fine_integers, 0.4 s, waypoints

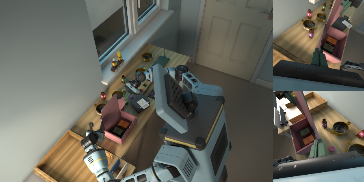R 597 -121 1023, 26 73 -64, 94 -33 0, 2. L 592 194 1023, 26 -72 -64, -94 -34 -1, 2. Base. Camera -121 750 2362, 38 -55 -75, -85 -52 -6
59660,-12134,102252,-20120,-14293,-9505,226,59227,19367,102259,20212,-14269,9562,225,0,0,0

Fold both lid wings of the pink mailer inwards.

57554,-10909,102176,-23473,-10567,-10793,0,57322,18247,102174,23338,-10647,10834,0,2,-11,0
